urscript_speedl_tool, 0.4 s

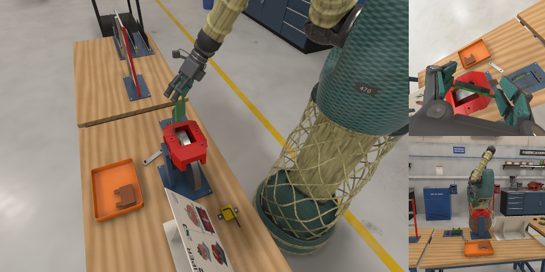R -103 505 696, -55 81 -23, 25 42 87, 88. Base. Camera 944, 1 72 69, 100 -1 0

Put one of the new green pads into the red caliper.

speedl(in_tool([-0.130, -0.113, 0.000, 0.02, -0.01, -1.47]), a=5)
rq_move(78)
set_base([0.000, 0.000, -0.002])
